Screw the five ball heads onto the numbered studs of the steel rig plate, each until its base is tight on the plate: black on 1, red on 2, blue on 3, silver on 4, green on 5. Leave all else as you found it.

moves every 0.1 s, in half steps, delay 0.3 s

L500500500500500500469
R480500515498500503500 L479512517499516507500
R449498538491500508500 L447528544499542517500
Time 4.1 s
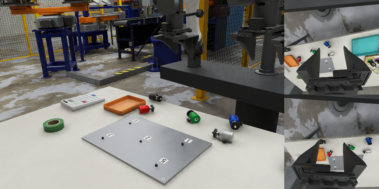C521 R538549472501600499562499422075 L584545417500600499562500421075

R422496563491502511500 L418542565501560524500
R403496576494506511500 L403548574503562528500
R398498583495510509500 L397548574503558528500
R397498584497510508500 L399546575502556527500
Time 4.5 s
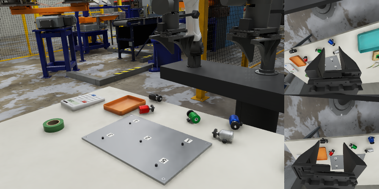C521 R532549476498600496562498422075 L577547422491600499547504412044

R396500586498510506500 L396546579502554527500
R395504580500510503500 L395544580503554528500
R404504572500510503500 L395544580503554528500
R420502559499510502500 L396546579503554528500
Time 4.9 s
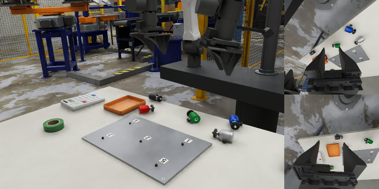C521 R511549492492600494557500418075 L558556436474596507509510401044

R448502540497508500500 L400548577504552527500
R473500517497504500500 L402552578504554527500
L402554578503554528500
L404558579502556530500
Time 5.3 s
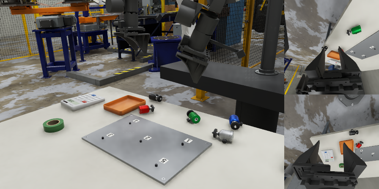C521 R495549506490599495551501414075 L538565450461590521473510404044

L415558571502554527500
L435558556501548524500
L460544537502534517500
L481526521501518508500
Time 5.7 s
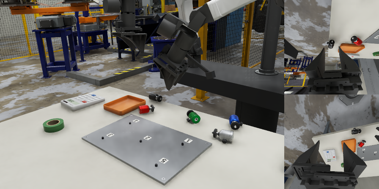C521 R493550507490599495550501414075 L522573463455582535443504418044

R495500496
L495506509502504501500
hold
hold
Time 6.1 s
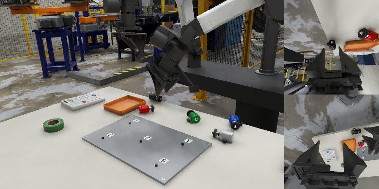C521 R493550508490599495550501413075 L513581470455577546426497433044

hold
L487516513
L483528518500500500500
L488540516
L498548509
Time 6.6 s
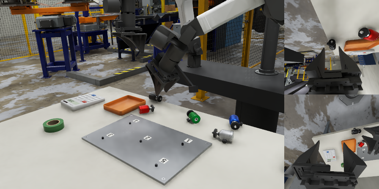C521 R493550508490599495550501414075 L513581470456577546426497433044

L499544504
L503538502498500499500
L504530501
hold
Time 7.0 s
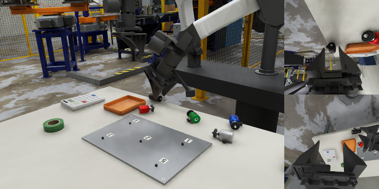C521 R493550508490599495550501414075 L511586472455577546426497433044

hold
L506522502500500497468
hold
hold
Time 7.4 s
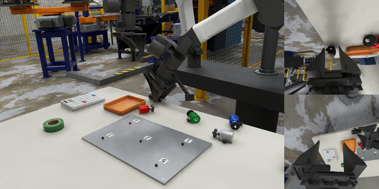C521 R493550508490599495550501414075 L510588472455576546426497433044

hold
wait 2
L507472482480504499500
L508430458458510502500
L512424428432518499500
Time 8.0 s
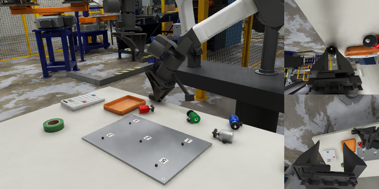C521 R493550508490599495550501414075 L510588472454576547426497433024

L511432409414526498500
L505446404410534494500
L506468403408540488500
L512488405409544476500
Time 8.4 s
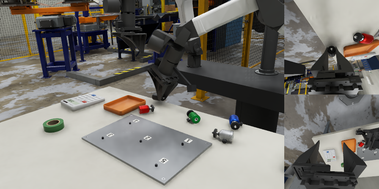C521 R493550508490599495550501414075 L514584464461588528421483441024

L518502407409546466500
L517512414412546460500
L516514423418544458500
L509516441430540462500
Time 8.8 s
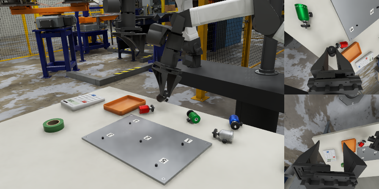C521 R493550508490599495550501414075 L516575444468593480409464480024

L505522458444532468500
L502526478465520483500
L499528492
L501522498
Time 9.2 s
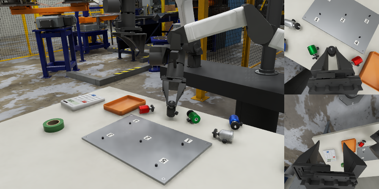C521 R493550508490599495550501414075 L519578429480577440403491522024

L503522502501500496520
hold
L504520501
hold
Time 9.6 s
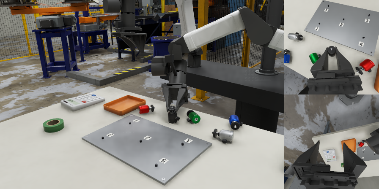C521 R493550508490599495550501414075 L518580426478568430405501530024

L502516504504498498500
L504514501522482507500
L503508500543464519500
L501506498557452528500
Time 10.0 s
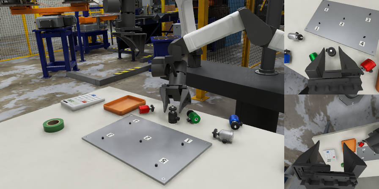C521 R493550508490599495550501414075 L519580426479569430405502530044

L502506497560446530500
L502500501563442530500
L498488503565440531500
L496486505564442528500
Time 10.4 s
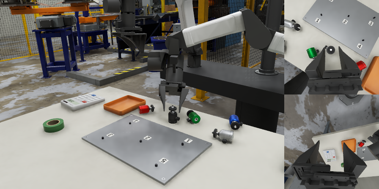C521 R493550508489599495550501414075 L519581426482579442402489514044

L502494504565442521500
L502492504567442518500
L499486504566442520500
L498484503559450516500
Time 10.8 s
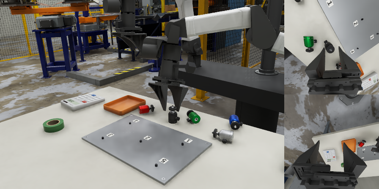C521 R493550507489599495550501414075 L518581426480595476412472463044

L496484502547462512500
L496486502527478508500
hold
L500490497503496502500
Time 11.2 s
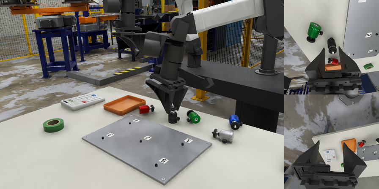C521 R493550508489599495550501414075 L519582427474596510435490424044

hold
hold
hold
L497488500
hold
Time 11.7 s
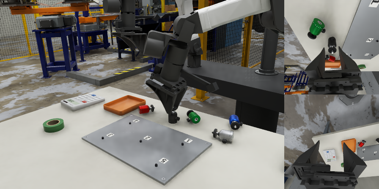C521 R493549508489599495550501413075 L519582427470594518443497418044

hold
L497508498501502506500
L498526493
L499534494
L498524496
L497512498502502501500
L500504497502502501468
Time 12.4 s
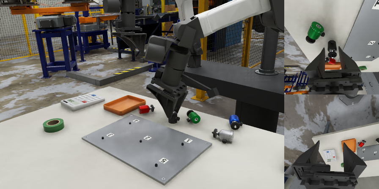C521 R493549507489599495550501414075 L519586427470594518442497418044

hold
hold
hold
L501498493500494500500
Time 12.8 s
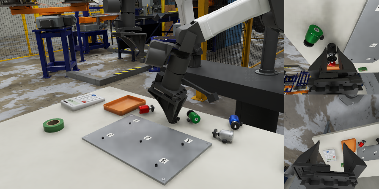C521 R493549507489599495550501414075 L519589427469593518442496419027

L501474473500466500500
L503450448500434503500
L501438422501410506500
L498438406501398508500
L499460399501394506500
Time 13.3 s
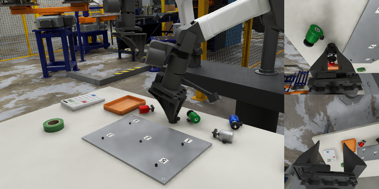C521 R493549507489599495550501414075 L519588426468593516448497414027

L501480399500392503500
L499490399500392503500
L501502403500394503500
L506518423502410501500
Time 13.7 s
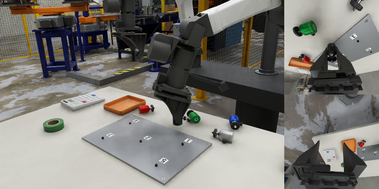C521 R493549507489599495550501414075 L521583409466594494511497401027

L509526443501428498500
L509522466500456497500
hold
hold
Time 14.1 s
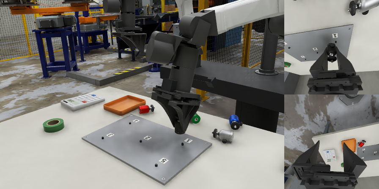C521 R493549507489599495550501414075 L520580393473593475567499426027

hold
hold
L498500496
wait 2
L496494505498496506500
L497492510495496509500
L504504508496496505500
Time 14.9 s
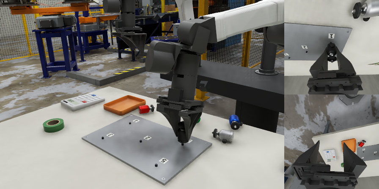C521 R493549507489599495550501414075 L522584388481593469583499445027

L503514505499498502500
L499514504
L498518506
L496520502
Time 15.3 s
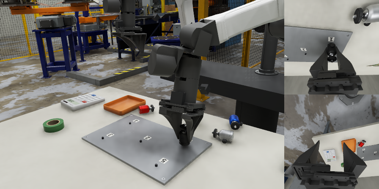C521 R493549507489599495550501414075 L523586389481593468584499446027

L492520501
L489520501
L487520500
hold
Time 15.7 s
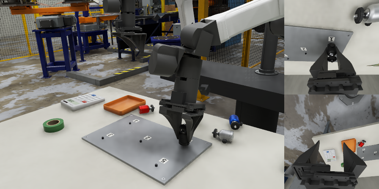C521 R493549507489599495550501414075 L522586389480593468584500446027

hold
hold
hold
hold
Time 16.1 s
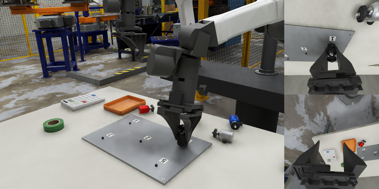C521 R493549507489599495550501414075 L521586389480593468584499446027

L494508498499542502500
L494498495500584503500
L493498499500606503500
L494500501502606501500
L496508499501604498500
L500516500502604497500
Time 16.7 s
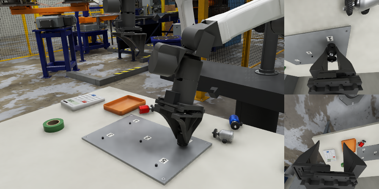C521 R493549507489599495550501414075 L521586389473593474567499426027

L499514502502606497500
L499512502504598498500
L500512500504564498500
L500512500506528499500
